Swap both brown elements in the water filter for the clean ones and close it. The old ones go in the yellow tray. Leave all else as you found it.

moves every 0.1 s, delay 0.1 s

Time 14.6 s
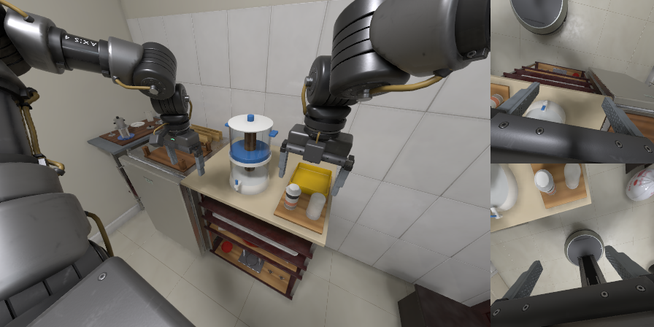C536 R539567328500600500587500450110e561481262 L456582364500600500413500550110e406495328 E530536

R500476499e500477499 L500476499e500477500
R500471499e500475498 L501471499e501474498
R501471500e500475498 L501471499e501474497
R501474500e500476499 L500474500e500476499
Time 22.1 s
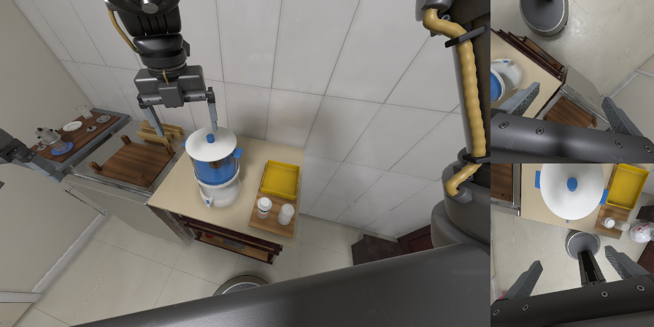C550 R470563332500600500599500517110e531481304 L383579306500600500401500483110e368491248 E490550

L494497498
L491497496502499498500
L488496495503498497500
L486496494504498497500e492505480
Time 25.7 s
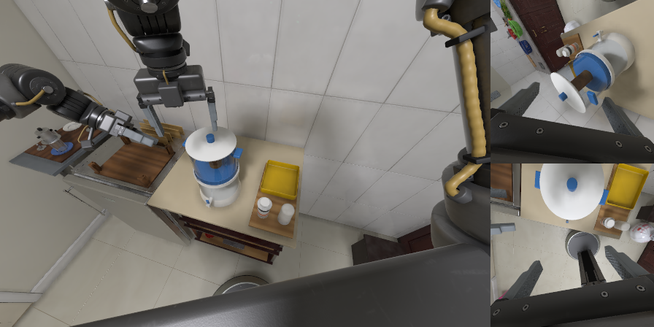C550 R470563332500600500599500517110e531481304 L432593356580559493462560571110e368548293 E490550

L531495521498505515500e547464533
L525493520500504516500e548464527
L516494519502503518500e547464521
L506495517504504520500e545464515
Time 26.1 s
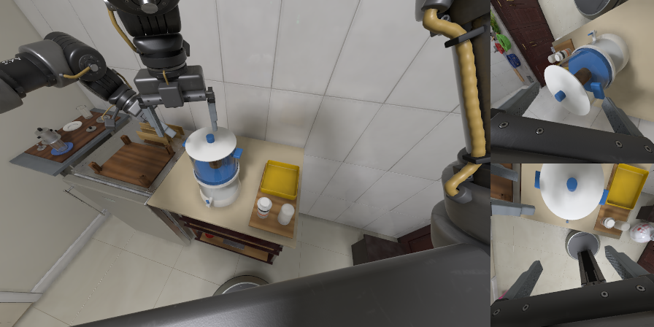C550 R470563332500600500599500517110e531481304 L444591364566574486456553572110e387534307 E490550

L494497514506505521500
L483499512508506522500
L475499510508506522500
L471497509508507521500
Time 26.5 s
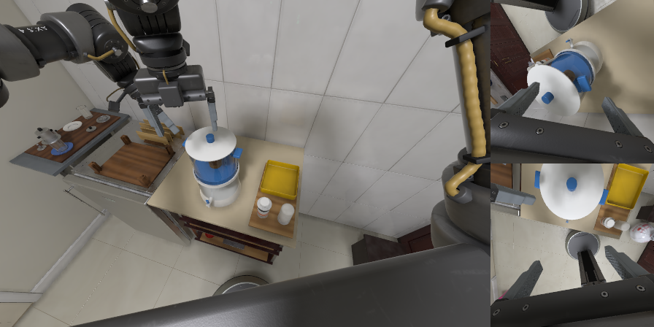C550 R470563332500600500599500517110e531481304 L440590370541591489448532579110e403521312 E490550

L471495508507507519500
L473493507506506517500
L476491506505505516500
L478490505504504513500
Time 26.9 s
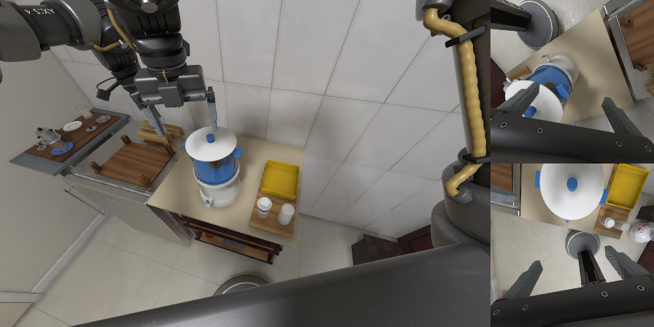C550 R470563332500600500599500517110e531481304 L429588373516599496450512586110e411513312 E490550

L482491504503503511500
L486493503502502508500
L491494502502501506500
L494496501501501504500
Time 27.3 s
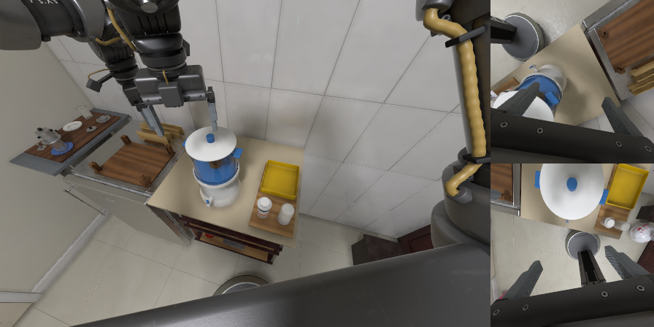C550 R470563332500600500599500517110e531481304 L423585375502600499453502588110e415509311 E490550

hold
L500500500
hold
hold
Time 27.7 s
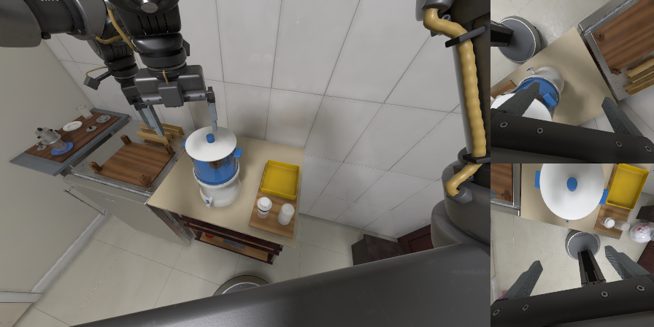C550 R470563332500600500599500517110e531481304 L422584375500600500453500588110e416508311 E490550

R502501500500501500466 L500500500500500500460
R509505502500505500500 L500500500500500500460
R518511504500510500500 L500500500500500500460
R528517507500515500500 L501500500500500500460
R535521509500519500500 L501500500500500500469
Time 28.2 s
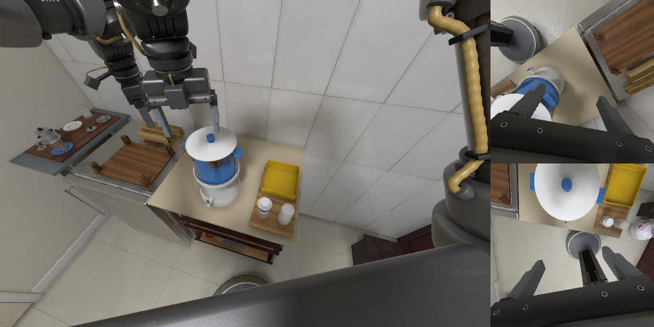C550 R473565333500600500599500511093e534481306 L422584375500600500453500588083e417509311 E490550

R537522511500521500500
R537522510500521500500 L503500500
R536522509500520500500 L515501497
R536522509500520500500 L531503494e506495499
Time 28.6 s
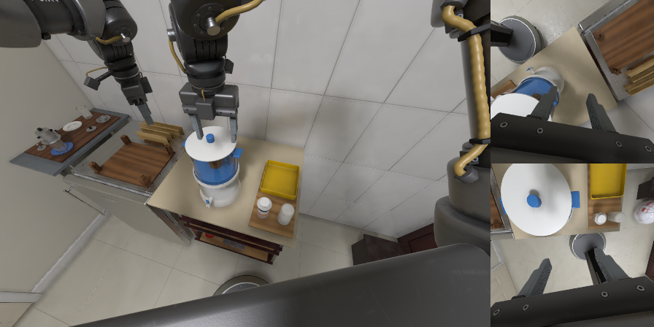C550 R486573336500600500599500483076e546484315 L422584375500600500453500588052e416509311 E490550

R536522509500520500500 L546505492
R538522509500521500500 L556506491
R538522509500521500500 L561507491
R537522510500520500500 L561507491
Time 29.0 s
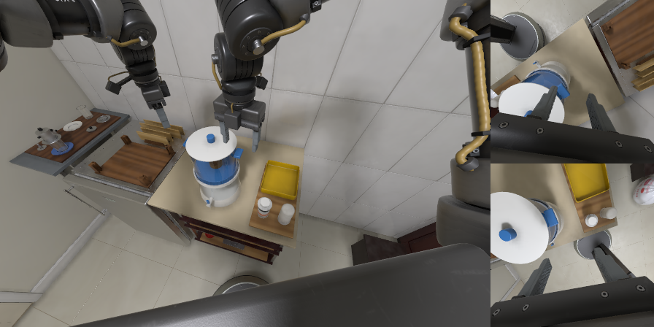C550 R503584341500600500588501453076e562491324 L441587372500600500453500588052e423508312 E490550

R536522510500520499500 L559507491
R535522509500520499500 L557506491
R535521509500520500500 L549505492e528502502
R535521509500520500500 L538504494500500499500
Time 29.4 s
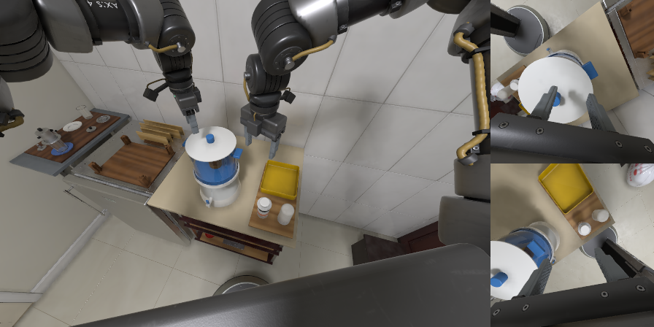C550 R515592344500600500574500433076e570495327 L461589369499600500453500588052e431510314 E490550

R530518507500517500500e523511504 L522502496
R522513505500513500500
R511507503500507500500
L497500500
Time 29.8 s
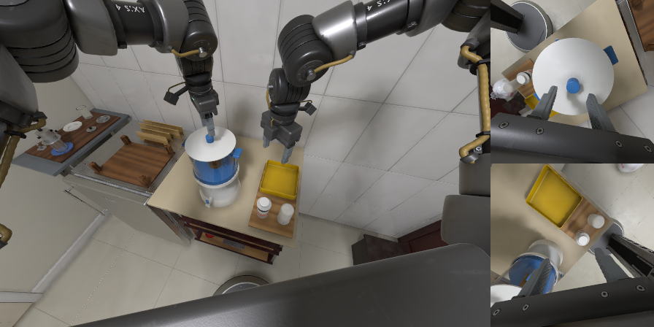C550 R527599347499600500556500417076e579500329 L472590367500600500453500588052e437510314 E490550

hold
hold
hold
hold
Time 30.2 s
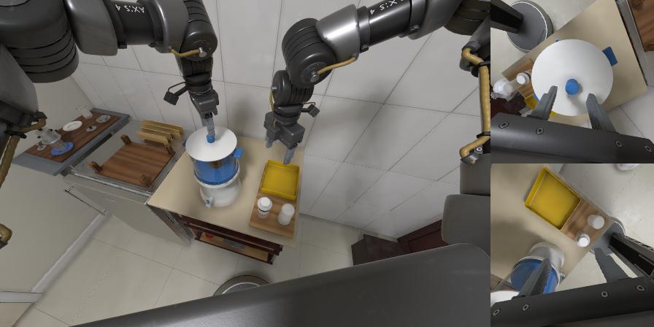C550 R529599348500600500554500416076e582500329 L472590367500600500453500588052e438510315 E490550

L500513500
L499526500
L499531500
L500524500
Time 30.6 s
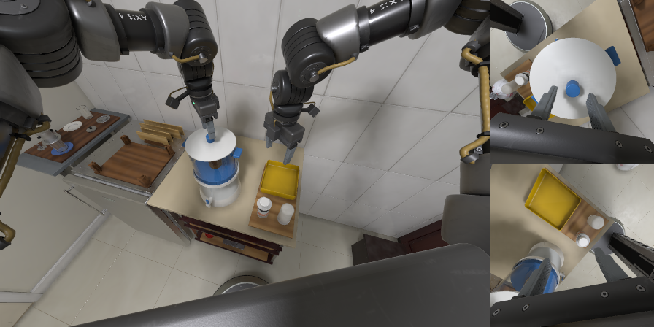C550 R528599348500600500554500416076e581500330 L472595367500600500453500588052e436513316 E490550

L500514500
hold
hold
hold
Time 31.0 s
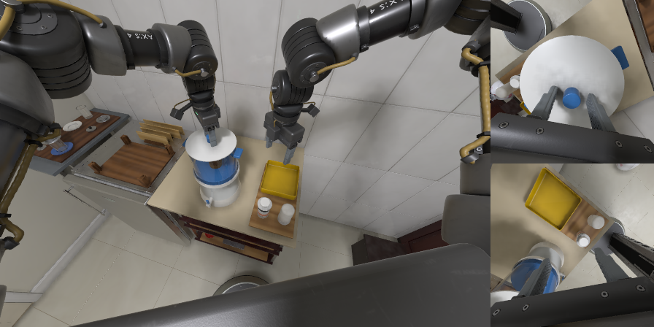C550 R528599347500600500555500416076e581500329 L472602367500600500453500588052e436517318 E490550

hold
L500500500500500500460
L500500500500500500460
L501500500500500500460
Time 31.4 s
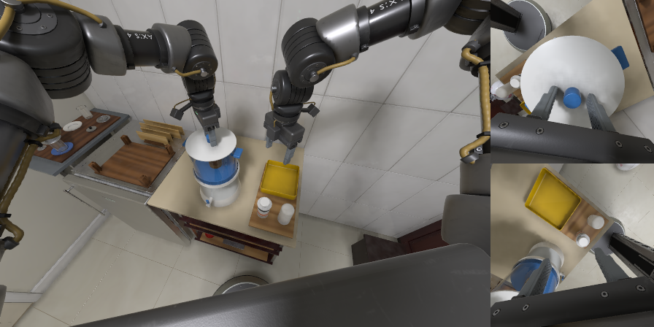C550 R528599348500600500555500416076e581500329 L472602367500600500453500588052e436517318 E490550

L501500500500500500462
L500500499
hold
L499492500
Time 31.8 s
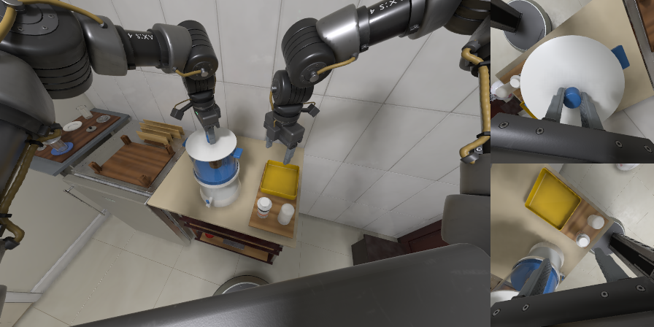C550 R528599348500600500555500416076e581500329 L472602367500600500453500588027e435517318 E490550

L497479500
R492500502 L486472501
R480500506 L468477502
R464501511 L452487503
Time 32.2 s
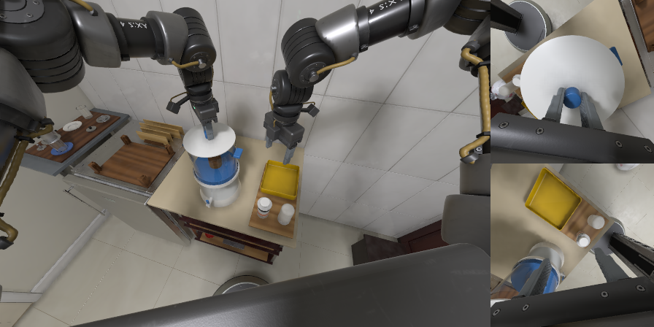C550 R527599348500600500554500416076e580500329 L470595367500600500453500588027e435513316 E490550

R451501517 L442495505e465492492
R444502519 L439499506
R443501520 L441500506
R445501518 L444500504
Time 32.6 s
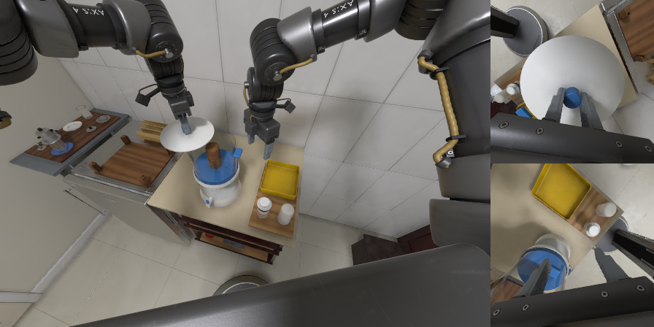C550 R511600354500600500554500416076e564503332 L450592369501600500453500588027e422510313 E490550

R447501518 L446499503
R447502518 L447504503
R446501519501500500500 L447514504
R450501517 L457529504
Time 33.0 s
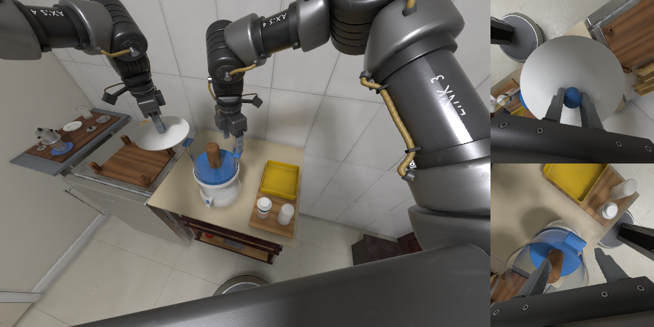C550 R489600361500600499555500416076e541508332 L427593371501600500453500588027e410511311 E490550

R459501515 L472543503
R474501510 L488553501
R489500505 L500555500e487542509
L505554499
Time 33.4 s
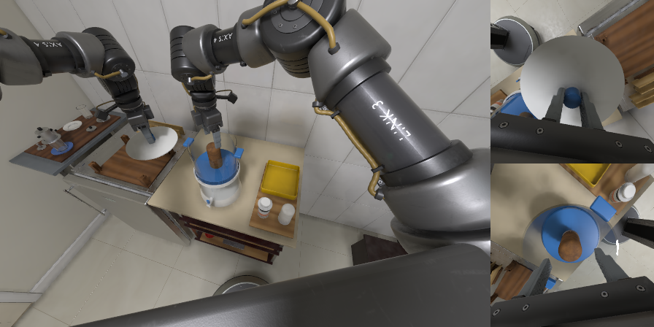C550 R473601367501600500555499416076e523515327 L415609372501600500453501588027e404521312 E490550

L506555499
L504556500
L502557499
L502556500
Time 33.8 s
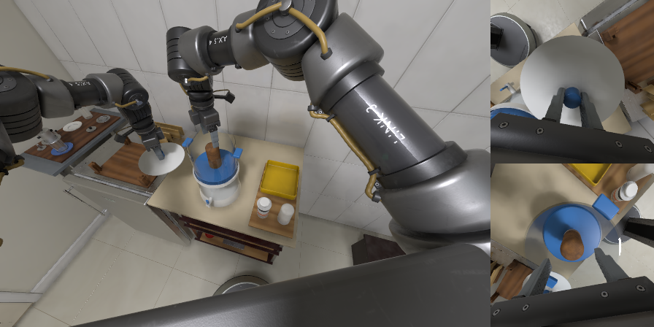C550 R471601367500600500555500416076e521516327 L416631372500600499453501588027e401538316 E490550

L503556500
L504557499
L503556499
L503550499
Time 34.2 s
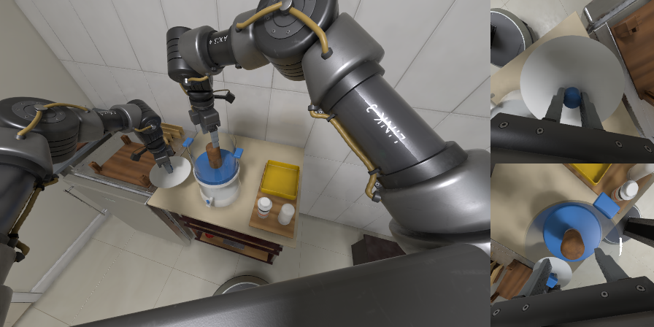C550 R472601367500600500555500416076e521516327 L417654372501600499453501588027e405555318 E490550

L502540500
L501527500
L500512500
hold
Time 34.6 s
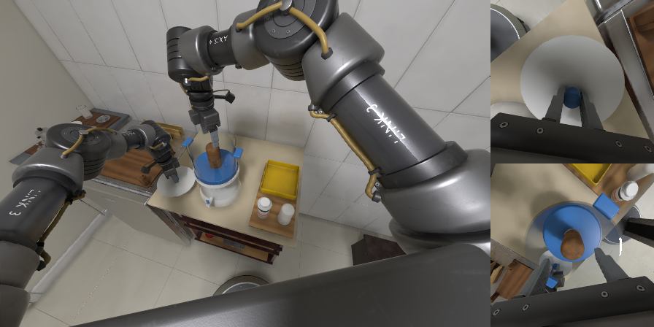C550 R472601367500600500555500416076e521516327 L417671372500600500453501588027e411569319 E490550

hold
hold
hold
hold
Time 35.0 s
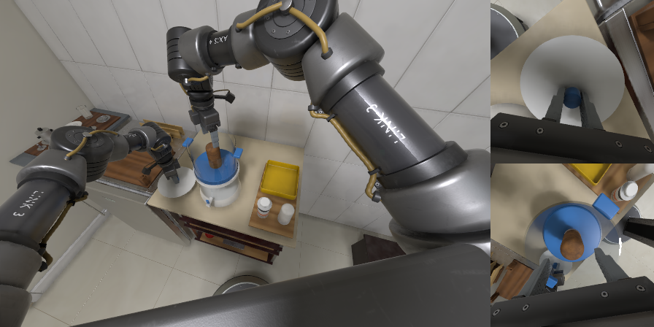C550 R472601367500600500555500416076e521516327 L417672372500600500453500588027e411569319 E490550

R500514500 L500508499
R501528500e501520510 L500516499
R501540500e501529513 L501519500e510521497
R501541501e501532512 L500515501e509518497
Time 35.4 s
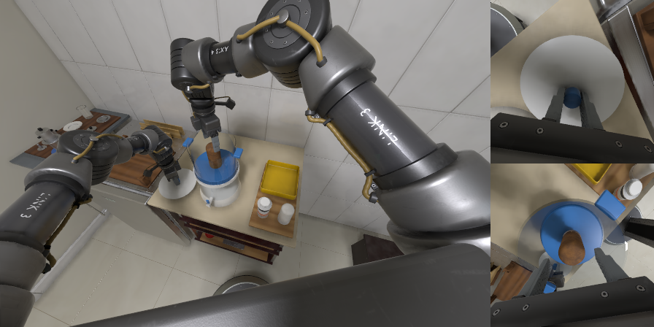C550 R472610367500600500554500416076e521522330 L417677372500600500453500588027e413574319 E490550

R500535501e500528509 L500509500
R500524500
R500512499
hold
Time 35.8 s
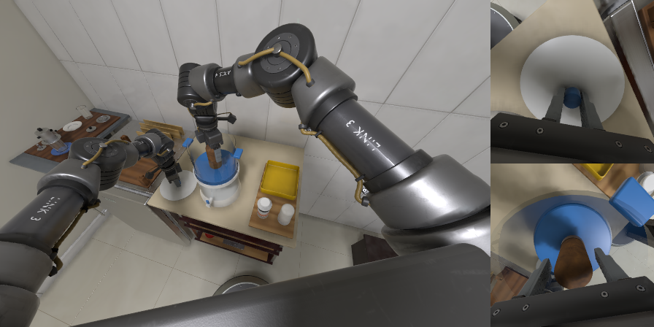C550 R472621367500600500554500416076e521530332 L417679372500600500453500588027e415577318 E490550

R500500499
hold
hold
R500500500500500500460 L501500500500500500526
R500500500500500500460
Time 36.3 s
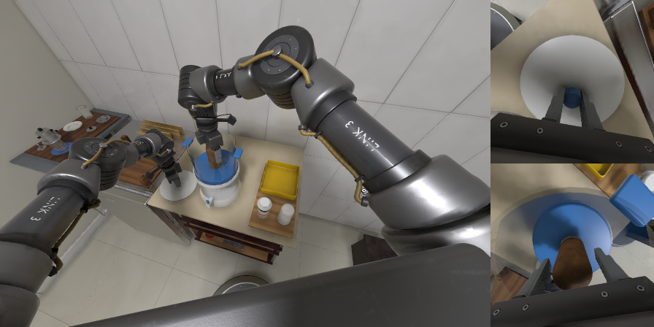C550 R472621367500600500555500416076e521531332 L417679372500600500453500588027e415577318 E490550

R500500499500500500460
R500500499500500500460
R500500500500500500490
R500500500500500500490
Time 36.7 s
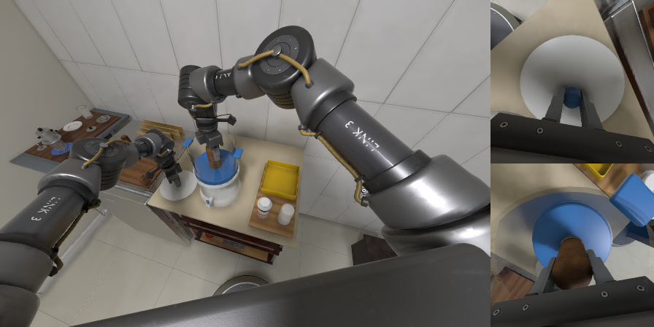C550 R472621367500600500555500416051e521531332 L418679372500600500453500588027e415577318 E490550

R500500500500500500490
hold
hold
hold
R500491500 L500493500
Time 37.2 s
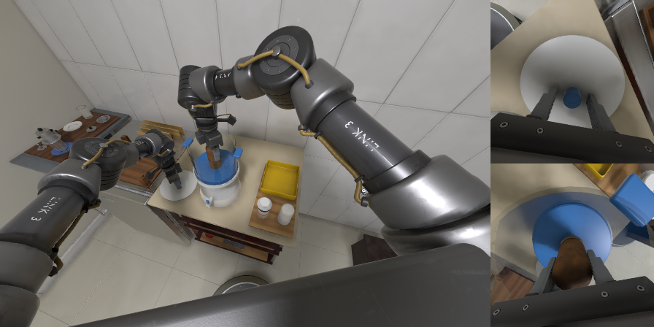C550 R472621367500600500555500416050e521531332 L418679372500600500453500588053e415577318 E490550

R500476500 L500479500
R500459500 L499462500501502500500
R501446499 L499450499501506500500
R501440498 L498444499500510500500
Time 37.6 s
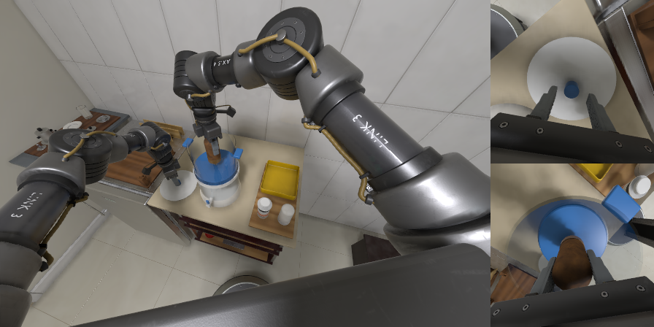C550 R472611367500600500555500416050e521526330 L417669372500600500455500589053e410570318 E490550

R500438498 L498442499499513500500
R509443498 L498442500499515500500
R523450498 L498443500500516500500
R539465496 L497444500500516500500e494455495
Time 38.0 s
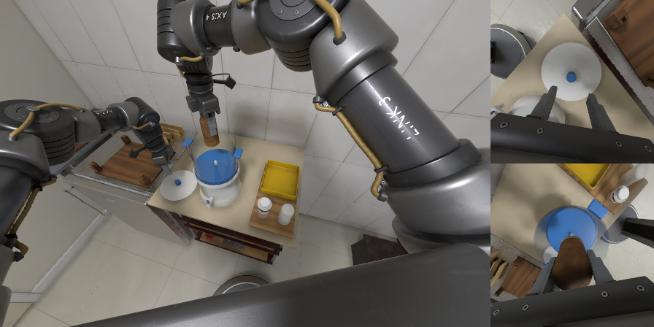C550 R474587367500600500555500416050e522511325 L417646372500600500472500596053e403553318 E490550

R552481494 L499443500500516500500
R560494493 L499442500499515500500
R562500493 L499442500499515500500
R559506494 L501444499500516500500
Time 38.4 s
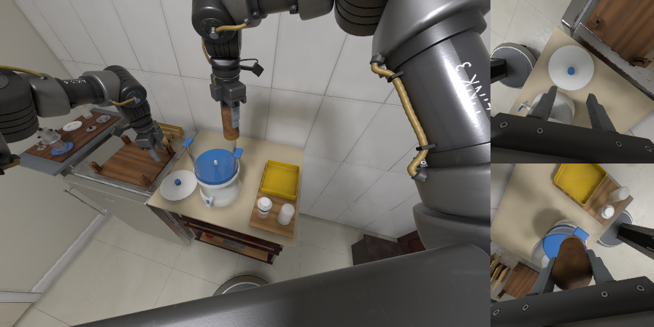C550 R494580365500600501555501416050e542500327 L415623372500600500493500600053e400535315 E490550

R556515496 L505445495500517500500
R550526499 L516452489500517500500
R545537503 L531462483499517500500
R540544505 L542477478499515500500
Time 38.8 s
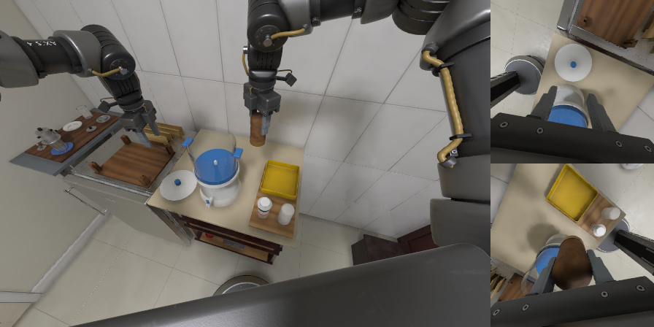C550 R518590364500600500555500416050e569503333 L422601369500600500519500598053e402518311 E490550

R537547507 L548490476500512500500e507484496
R535548508 L550499475500510500500
R533548507 L550502474500509500500
R534549506 L550503473500508500500
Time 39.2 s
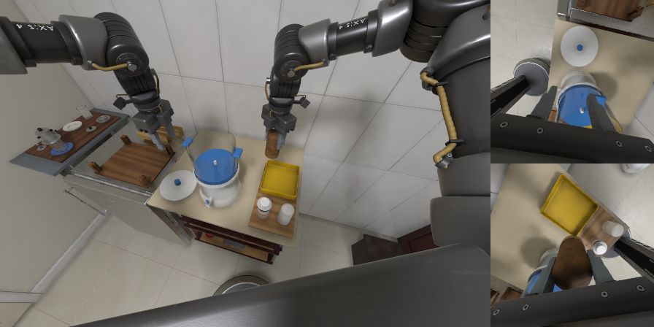C550 R532609367500600500555500416050e580514337 L441599358500600501534500594053e405513310 E490550

R534548507e527538509 L550503473499508499500
R535548507e526541508 L546502476499508499500
R535548507e524537505 L537502481500507500500
R533549507e519533503 L525502487500504500500
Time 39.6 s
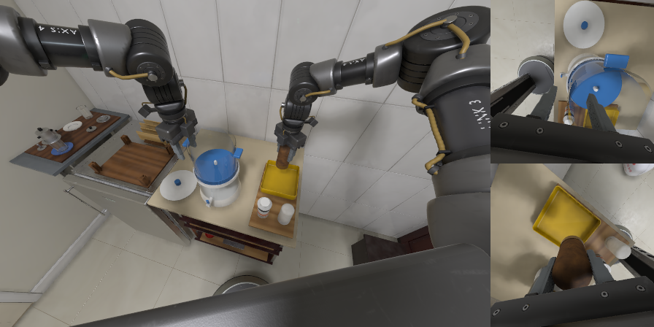C550 R544627369500600500555500416050e588526340 L457600350500600500543500590053e410513312 E490550

R529551506e514536503 L512501493
R521549504e514539502
R513545502e508540502
R506534501e501528502
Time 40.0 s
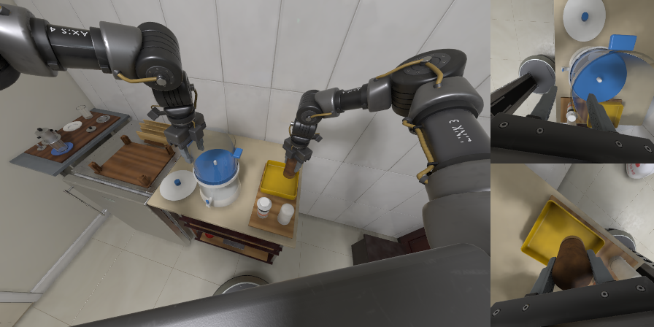C550 R554647372500600500555500416050e595541341 L462600348500600500545500589053e414513313 E490550

R502517500
hold
hold
hold
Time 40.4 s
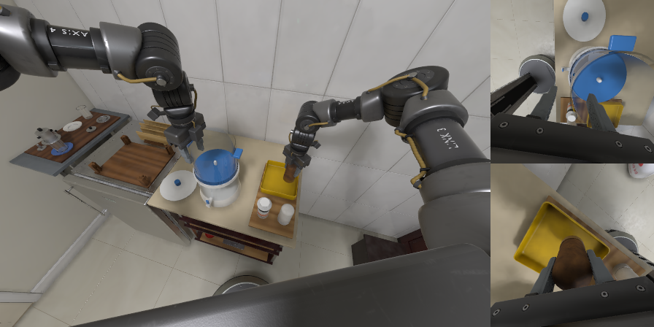C550 R555654372500600500555500416050e595548342 L462601348500600500545500589053e414513313 E490550

hold
hold
R501508501 L499511500
R501517501 L499523499
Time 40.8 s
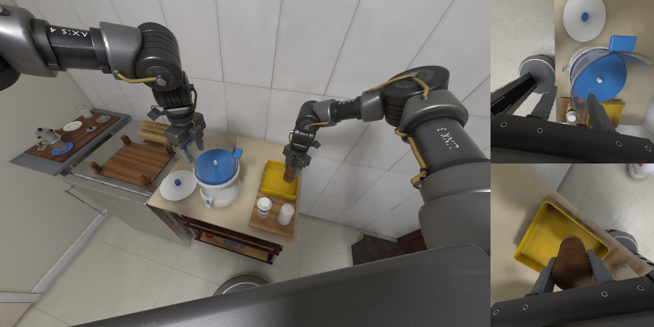C550 R555654372500600500555500416050e595548341 L462601348500600500545500589053e414513313 E490550

R501524500 L499533499
R500524500 L499534500
R500520500 L500529500
R499514500 L500520500
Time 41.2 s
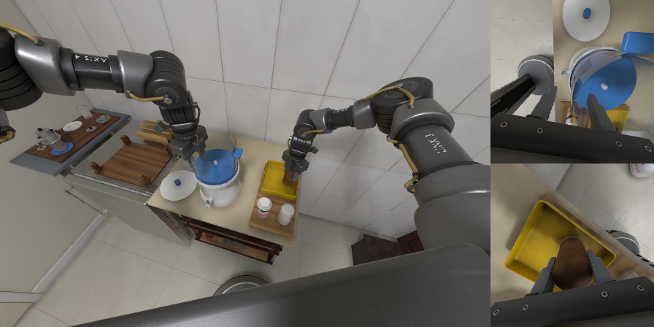C550 R556663372500600500554500416050e594554342 L461613347500600500545500589053e413520315 E490550

R500507499 L500510499
hold
hold
hold
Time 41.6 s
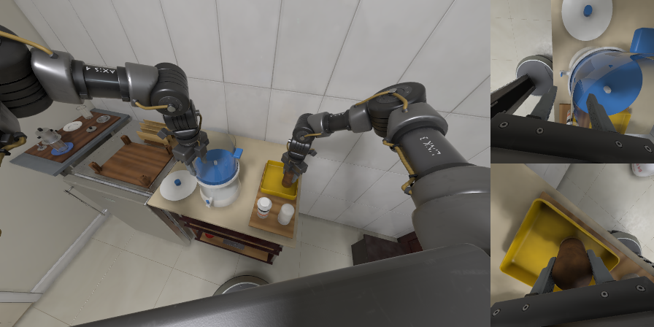C550 R556666372500600500555500416050e593556343 L462617348500600500545500589053e413524317 E490550

hold
R500501500500500500526 L500500500500500500460
L500500500500500500460
L500500500500500500460
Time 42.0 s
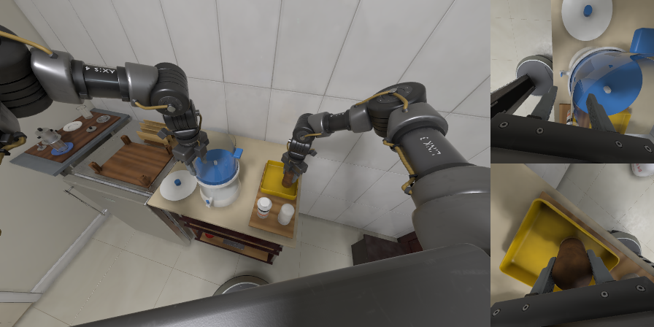C550 R556666372500600500555500416050e593556342 L462617348500600500545500589045e413524317 E490550

L500500500500500500463
hold
hold
hold
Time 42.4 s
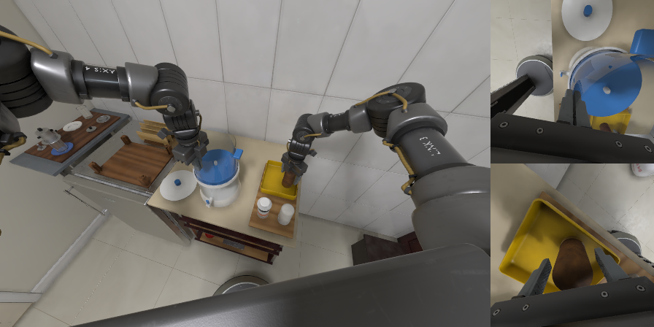C550 R556666372500600500555500416076e593557342 L462617347500600500545500589002e413524317 E490550

hold
R500491500 L500491500
R500476500 L500477500e501482494
R500459500 L494466501e494475489
R500447498 L481463500e483475485
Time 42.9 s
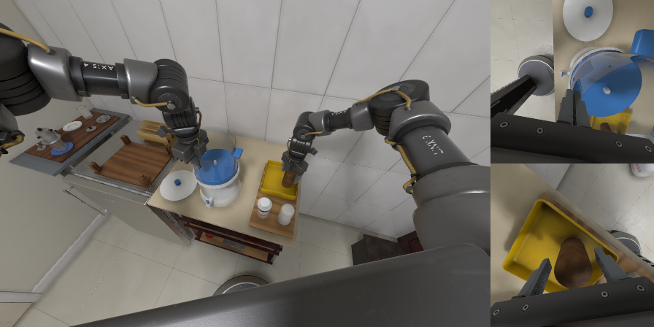C550 R556660372500600500554500416076e595551341 L461612347500600499545501589002e414519314 E490550

R494443497 L464472500e471483483
R483444498 L449486502e463491482
R468455499 L440497504e460498482
R453471499 L438501505e460501481
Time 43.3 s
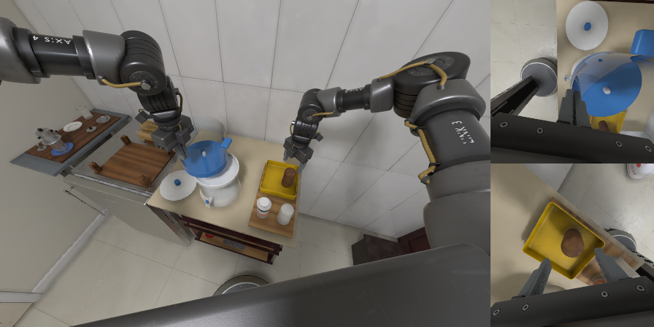C550 R553641372500600501554501416076e595540341 L449603348500600499545501589002e404514311 E490550

R444486497 L439500505e463502481
R440493496 L441500504e466501480
R440495495 L441499504
R440496495 L442499503
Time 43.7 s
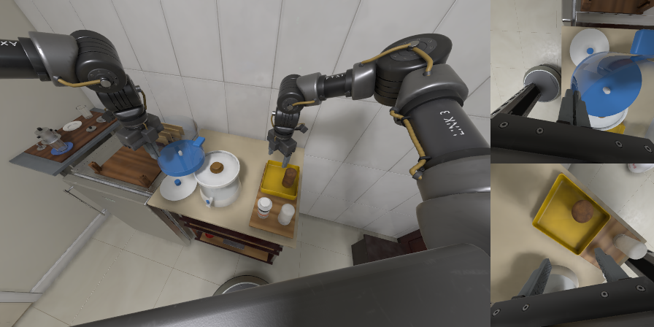C550 R533633371500600500555500416076e581535343 L425604349500600499545501589002e391515303 E490550

R440496496 L447499503
R440496496 L456499503
R440496496 L471499502
R441496496 L487498501
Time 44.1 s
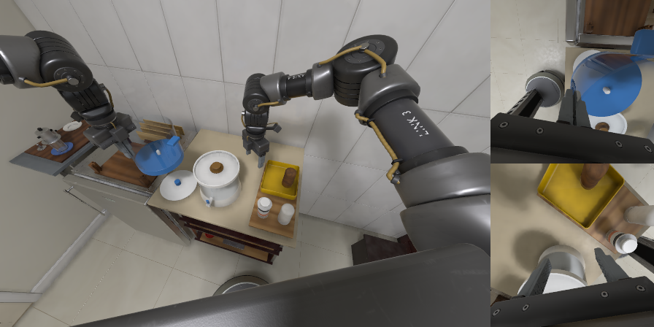C550 R509631369500600500555500416076e559536345 L404604351500600499545501589002e381517297 E490550

R442496496
R442495496
R447496496
R455497497
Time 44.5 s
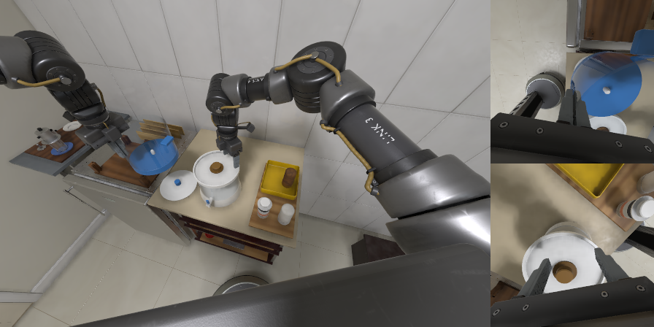C550 R485630368500600500554500416076e536538340 L400604351500600499545501589002e380517296 E490550

R469497498 L500499500502500499500
R486498499
hold
hold
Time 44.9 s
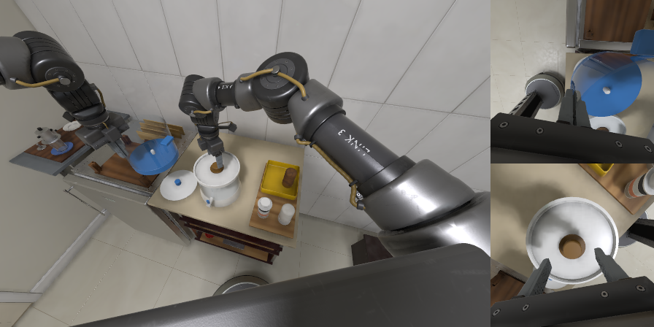C550 R472629367501600500555500416076e522540334 L400605351500600500545500589002e380517296 E490550

hold
hold
R499513500
R499525500
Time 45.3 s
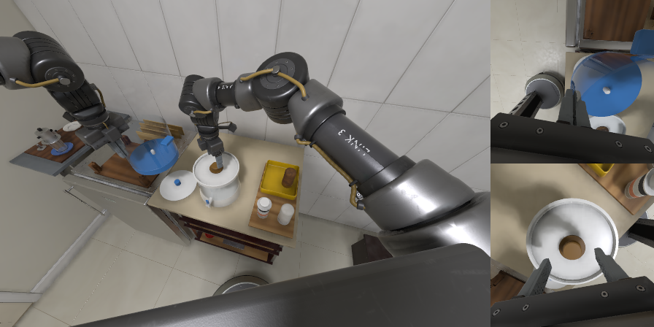C550 R472629367500600500555500416076e521540334 L400604351500600500545500589002e379517296 E490550

R501530499
R502523500
R502514500
hold
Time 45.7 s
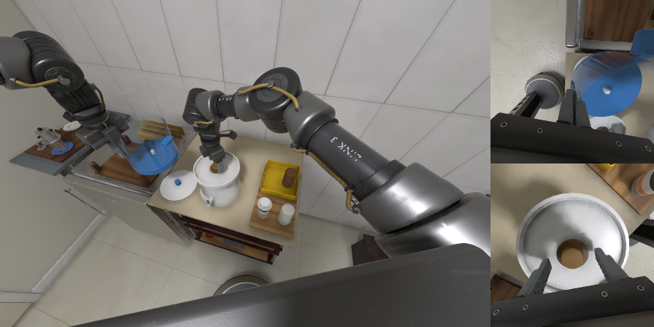C550 R472639367500600500555500416076e520547334 L400605351500600500545500589002e380517296 E490550

hold
hold
hold
L501498500
